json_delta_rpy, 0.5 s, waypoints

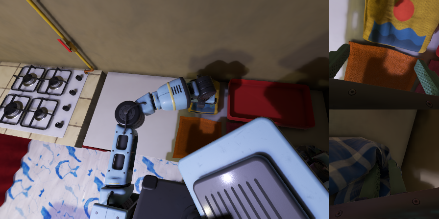R 419 -584 43, 55 -54 -64, 46 -45 77, 16. L 570 9 158, 9 0 -100, 0 -100 0, 110. Base. Camera 250 61 898, 33 16 -93, 16 -98 -11

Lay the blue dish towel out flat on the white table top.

{"right": {"position": {"x": 0.1, "y": 0.0, "z": 0.0}, "rotation": {"roll": -0.3, "pitch": -0.3, "yaw": 0.0}, "grip": 0.06}, "left": {"position": {"x": 0.5, "y": 0.0, "z": -0.7}}, "base": {"forward": 0.3, "left": -0.2, "turn_left": 0.0}}
